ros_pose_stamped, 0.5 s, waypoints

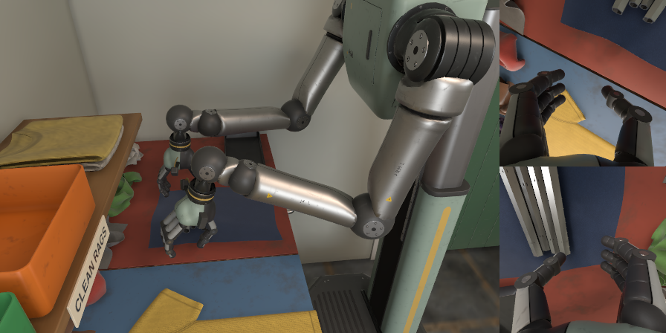R 606 -93 851, 13 0 -99, 99 -1 13, 55, tips 0 -36 145, 23 36 147, 0 37 146, -23 36 147. L 566 176 880, 32 0 -95, -90 -32 -31, 57, tips 0 40 145, 23 -36 147, 0 -36 147, -23 -36 147. Base. Camera 444 830 1511, -5 -84 -54, -100 7 -3
right_pose: {position: {x: 0.6065, y: -0.0927, z: 0.8510}, orientation: {x: 0.709, y: 0.702, z: 0.049, w: 0.046}}
right_gripper: {position: 0.0549}
right_thumb: {thumb_x: 0.0000, thumb_y: -0.0361, thumb_z: 0.1448}
right_index: {index_x: 0.0230, index_y: 0.0363, index_z: 0.1469}
right_middle: {middle_x: 0.0000, middle_y: 0.0366, middle_z: 0.1464}
right_ring: {ring_x: -0.0230, ring_y: 0.0364, ring_z: 0.1466}
left_pose: {position: {x: 0.5657, y: 0.1760, z: 0.8795}, orientation: {x: -0.802, y: 0.575, z: -0.134, w: 0.095}}
left_gripper: {position: 0.0575}
left_thumb: {thumb_x: 0.0000, thumb_y: 0.0396, thumb_z: 0.1453}
left_index: {index_x: 0.0230, index_y: -0.0356, index_z: 0.1466}
left_middle: {middle_x: 0.0000, middle_y: -0.0356, middle_z: 0.1466}
left_ring: {ring_x: -0.0230, ring_y: -0.0356, ring_z: 0.1466}
base: {forward: 0.0000, left: 0.0000, turn_left: 0.000}

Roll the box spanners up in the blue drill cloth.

right_pose: {position: {x: 0.6286, y: -0.1205, z: 0.8486}, orientation: {x: 0.709, y: 0.701, z: 0.052, w: 0.054}}
right_gripper: {position: 0.0459}
right_thumb: {thumb_x: 0.0000, thumb_y: -0.0315, thumb_z: 0.1446}
right_index: {index_x: 0.0230, index_y: 0.0301, index_z: 0.1467}
right_middle: {middle_x: 0.0000, middle_y: 0.0305, middle_z: 0.1463}
right_ring: {ring_x: -0.0230, ring_y: 0.0303, ring_z: 0.1464}
left_pose: {position: {x: 0.6078, y: 0.1247, z: 0.8622}, orientation: {x: -0.757, y: 0.637, z: -0.114, w: 0.093}}
left_gripper: {position: 0.0476}
left_thumb: {thumb_x: 0.0000, thumb_y: 0.0328, thumb_z: 0.1452}
left_index: {index_x: 0.0230, index_y: -0.0302, index_z: 0.1466}
left_middle: {middle_x: 0.0000, middle_y: -0.0302, middle_z: 0.1466}
left_ring: {ring_x: -0.0230, ring_y: -0.0302, ring_z: 0.1466}
base: {forward: 0.0001, left: 0.0000, turn_left: 0.000}
